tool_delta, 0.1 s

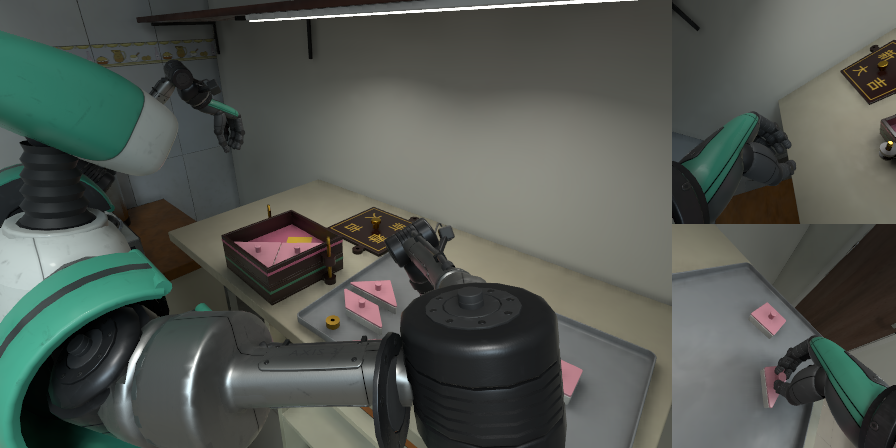R 197 486 454, 0 100 0, 83 0 -56, 6, tips 15 37 124, 23 58 125, 7 58 125, -10 40 61, -21 40 55. L -294 284 1040, 1 100 0, -60 1 -80, 18, tips 15 -30 124, 21 -63 125, 4 -63 125, -12 -64 121, -28 -65 109. Base. Camera 529, -1 46 89, 100 3 0

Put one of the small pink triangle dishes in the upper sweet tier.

R501496484500500496494t501507498i499496499m500496498r500501498l500501498 L500500500t500501500i500500500r500501500l500500500 B500500500
